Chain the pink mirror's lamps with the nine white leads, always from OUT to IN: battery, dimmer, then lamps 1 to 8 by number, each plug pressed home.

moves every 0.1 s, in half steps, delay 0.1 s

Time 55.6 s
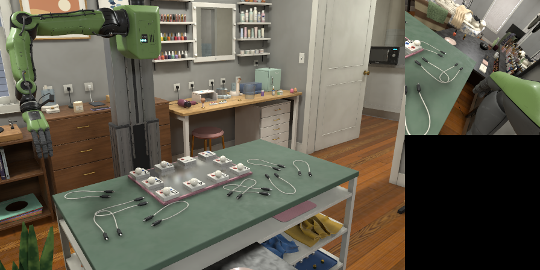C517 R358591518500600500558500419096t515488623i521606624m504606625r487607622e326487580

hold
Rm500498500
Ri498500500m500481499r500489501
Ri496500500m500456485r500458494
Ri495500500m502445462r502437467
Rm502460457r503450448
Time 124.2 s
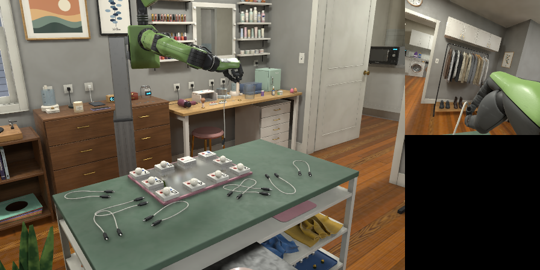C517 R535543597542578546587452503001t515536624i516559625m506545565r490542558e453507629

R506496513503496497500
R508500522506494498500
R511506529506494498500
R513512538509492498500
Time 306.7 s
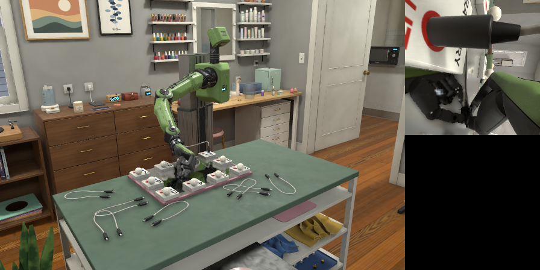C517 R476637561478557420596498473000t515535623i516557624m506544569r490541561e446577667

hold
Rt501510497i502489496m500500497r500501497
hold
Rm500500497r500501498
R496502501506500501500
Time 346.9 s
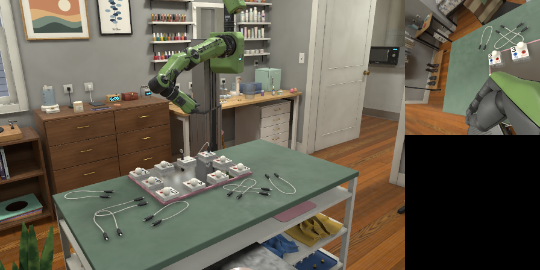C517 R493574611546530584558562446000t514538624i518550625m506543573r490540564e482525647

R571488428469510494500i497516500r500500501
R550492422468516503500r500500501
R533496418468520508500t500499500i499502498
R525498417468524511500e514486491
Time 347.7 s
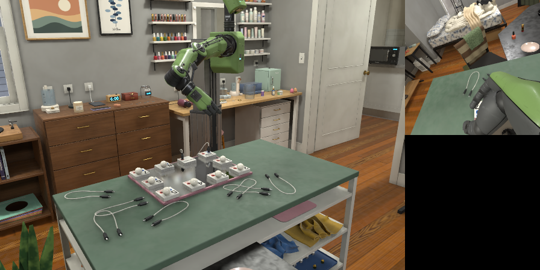C517 R512573579558563552541533415014t514527624i515567625m506543575r490540566e489519643

R503498422471526511500
R501498423471526511500
R498498426472528510500
R497498427472528510500
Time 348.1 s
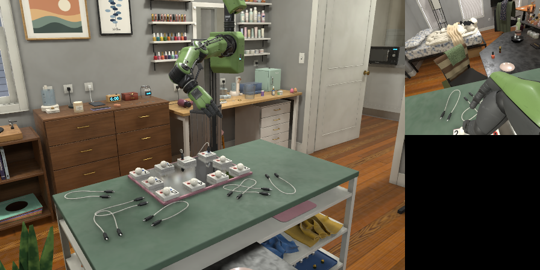C517 R513573563560575528522518404013t515527624i515567625m506543575r490540566e491518642

R495500431471528511500
R494500433471528511500
R491504440473528512500
R491506445473530512500
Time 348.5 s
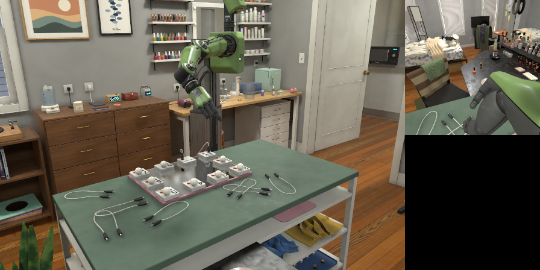C517 R512573548556583501503499400013t515527624i515567625m506543575r490540566e492517641

R489510452473530512500
R488510458476528512500
R486512467476528512500
R487514475476528512500
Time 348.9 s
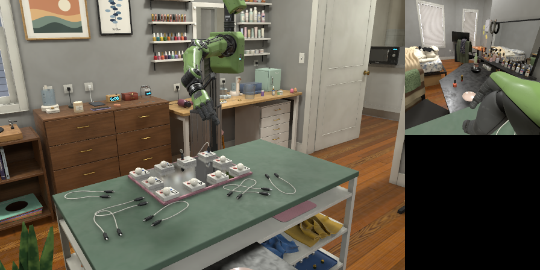C517 R509574537547585476483481403013t515527624i515567625m506543575r490540566e492517641

R486514483479528512500
R487516490479526512500
R489514496479524512500
R488516505481524511500
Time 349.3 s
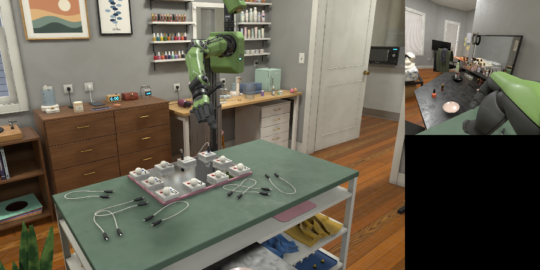C517 R506577532533583455468465412013t515527624i515567625m506543575r490540566e492517642

R489514512482524512500
R488516520483524511500e485516507
R490516529483524511500e493508504
R492516535483524511500
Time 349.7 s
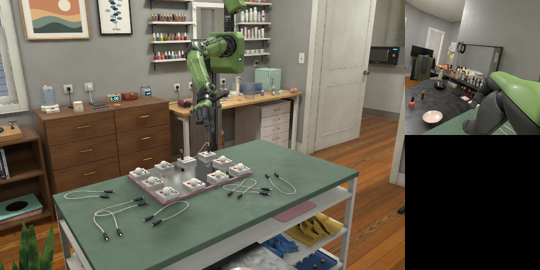C517 R503580533517578440458451424013t515527624i515567625m506543575r490540566e490519643

R495516544485522513500
R494516549486522511500
R493518560488520510500
R492520569488520510500
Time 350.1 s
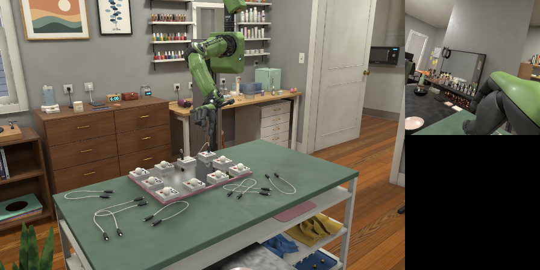C517 R501584541500572430451439437013t515527624i515567625m506543575r490540566e489520643

R493524579489520509500
R495526588492520506500
R496528592494518505500
R496526592495514504500
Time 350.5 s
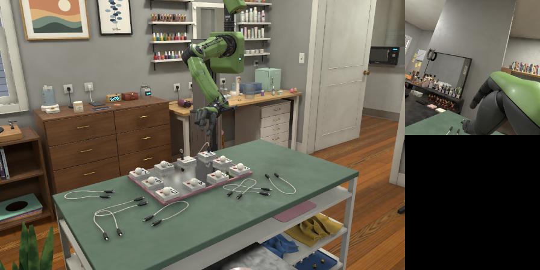C517 R499588557486566426447432450013t515527624i515567625m506543575r490540566e487522644

R497518575497510503500
R500508550497508500500
R501504523
R501502507
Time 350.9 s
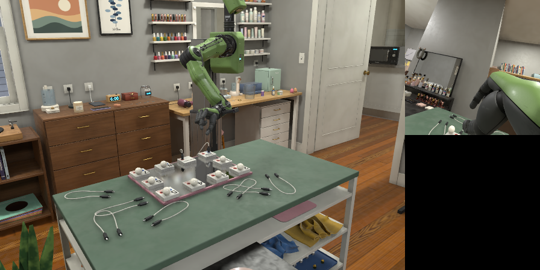C517 R499592572479564426444430456013t515527624i515567625m506543575r490540566e484524646

hold
hold
B500500499
B500500494
B500500486
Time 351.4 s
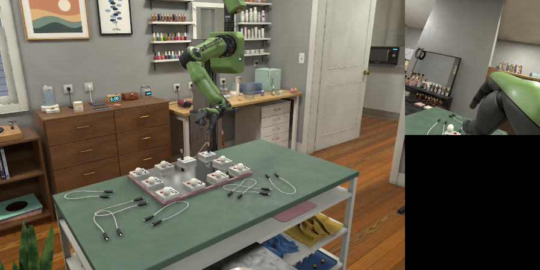C517 R499592573479564426444430456013t515527624i515567625m506543575r490540566e484524646

B500500476
B500500468
R498500501 B500500461
R498500501 B500500454
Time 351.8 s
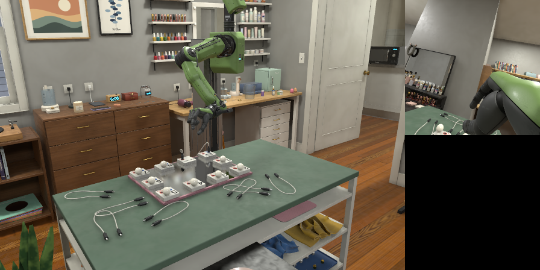C517 R488592575474564427441430460013t515527624i515567625m506543575r490540566e477524649

R498500501 B500500448
B500500441
R498500501 B500500435
R498500501 B501500430
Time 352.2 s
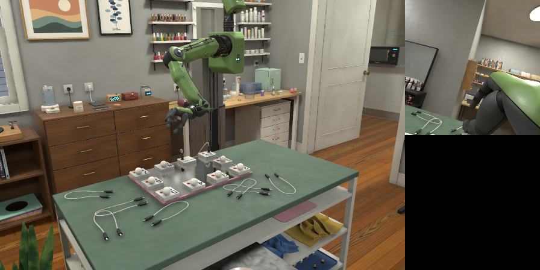C517 R460592583464564432436430468013t515527624i515567625m506543575r490540566e461524657

R498500501 B501500425
B500500421
B500500418
B500500415
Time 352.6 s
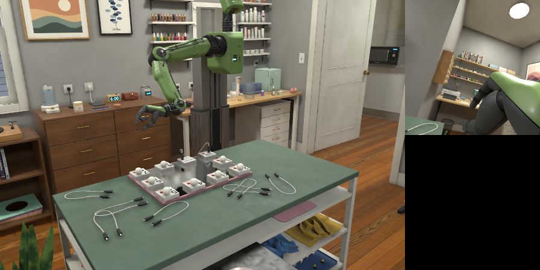C517 R423592601451564441431430483013t515527624i515567625m506543575r490540566e439524674

B501500413
R501500502500502500500 B501500411
B501500411
B500500410
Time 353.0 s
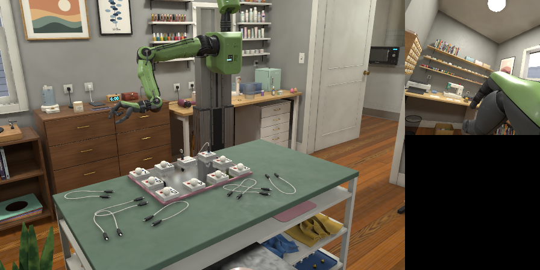C517 R386592632438564455428430500013t515527624i515567625m506543575r490540566e420524699

B500500411
B500500413
B501500416
R502498499 B501500420
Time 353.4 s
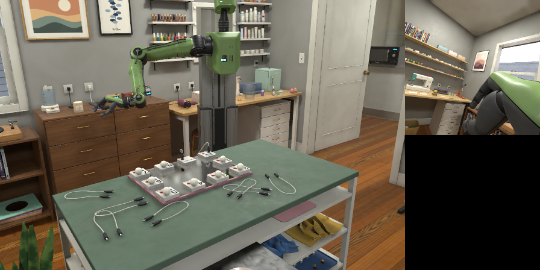C517 R357592672428564472431430519013t515527624i515567625m506543575r490540566e406525728

B500500423
B500500428
B500500433
B501500439
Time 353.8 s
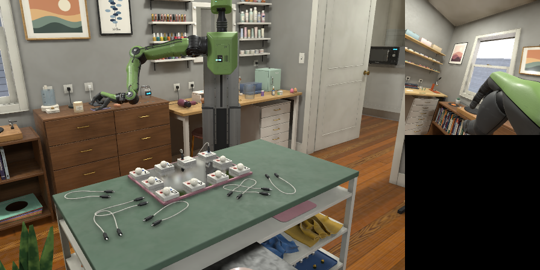C517 R340592712424564489437430533013t515527624i515567625m506543575r490540566e401525756

B500500444
R502498496 B500501451
B500501458
B501501466
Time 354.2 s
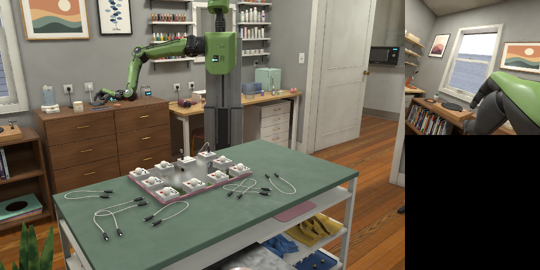C517 R334592743423564501443430543013t515527624i515567625m506543575r490540566e401525777

B501501473
R502500496500498500500 B500501482
B500501490
R500498497 B497501497
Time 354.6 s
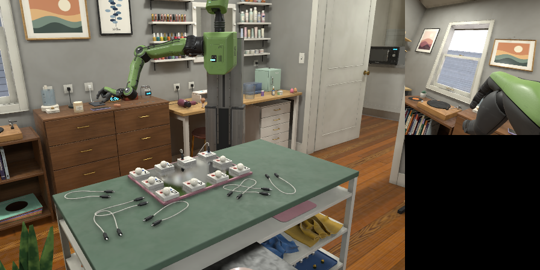C517 R333592759423564507446430548013t515527624i515567625m506543575r490540566e402524787

B488501500
B474500502
B459500505
B447500507
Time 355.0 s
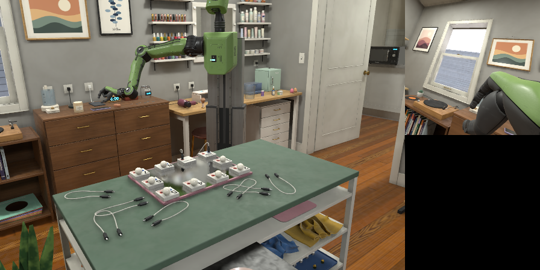C517 R334592765424564508447430548013t515527624i515567625m506543575r490540566e404524793

B440500505
B437499505
B438499505
R500500497 B443499504
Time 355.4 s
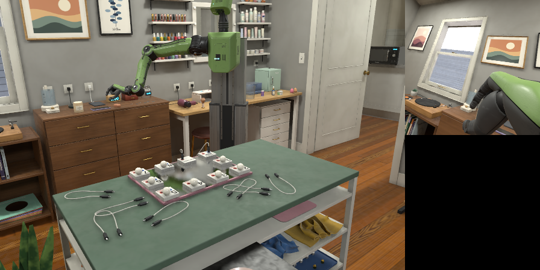C517 R341592788423564508447430548013t515527624i515567625m506543575r490540566e411524815

B453499502
B466499502
B481499501
B494499502
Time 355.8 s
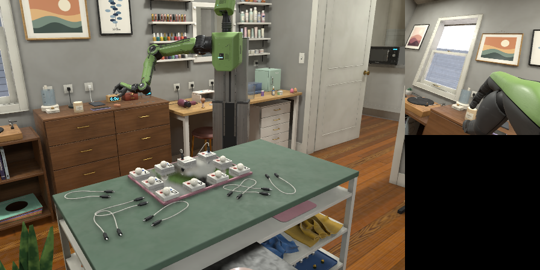C517 R347592806423564507446430548013t515527624i515567625m506543575r490540566e416524833

B500499506
B501499514
B500499524
R503498503 B500499533
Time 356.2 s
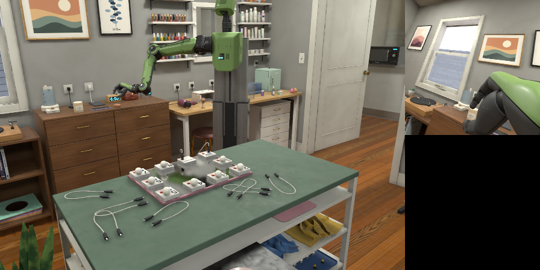C517 R347592802423564505445430546013t515527624i515567625m506543575r490540566e416524832

R502498499 B500499542
B500499550
R501500494 B500499557
B500499564
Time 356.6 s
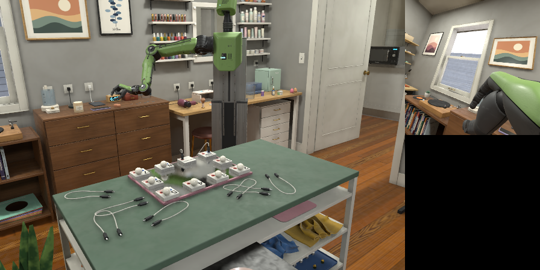C517 R350592780423564496440430540013t515527624i515567625m506543575r490540566e415524817

R503498500 B500499570
B500499575
B500499580
R500500497 B500499583
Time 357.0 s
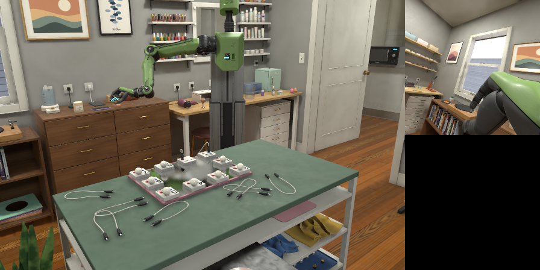C517 R360592743425564482434430528013t515527624i515567625m506543575r490540566e416524793

B500499586
R502498499 B500499587
R503498500 B501499588
B501499587
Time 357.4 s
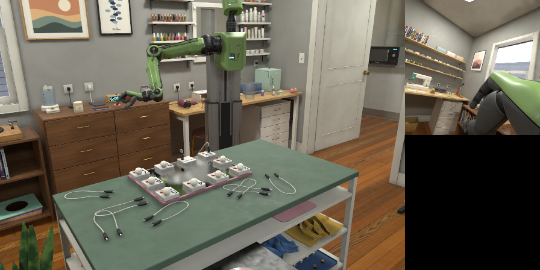C517 R382592701432564464429430511013t515527624i515567625m506543575r490540566e425524763

B500499586
B500499584
B500499581
B501499576
